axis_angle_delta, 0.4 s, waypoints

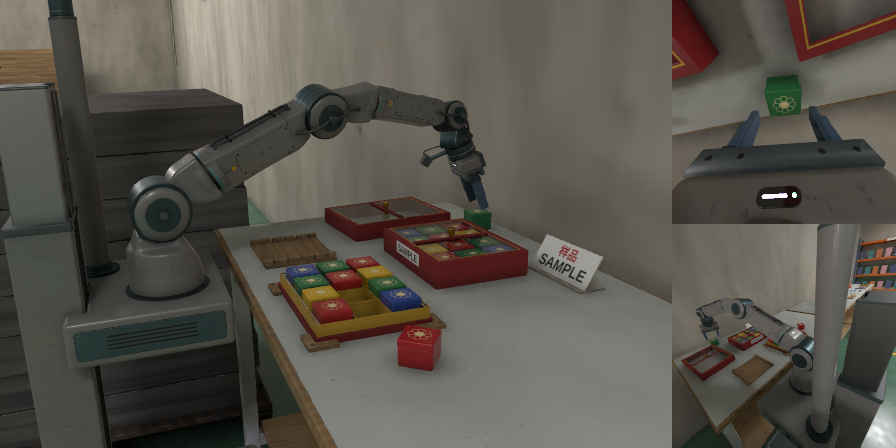R 821 99 73, 34 -5 -94, 17 99 1, 70. Base. Camera 21 -1240 453, 29 92 -27, 95 -31 -3

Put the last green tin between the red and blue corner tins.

position: 0.1 0.1 -2.4
